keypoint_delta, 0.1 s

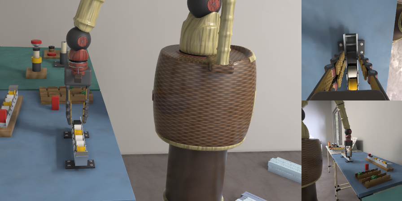R -220 592 1579, 0 100 0, 98 0 19, 37. Camera 668, 2 31 95, 100 -7 0

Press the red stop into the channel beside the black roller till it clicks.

R499485502486499497512500502
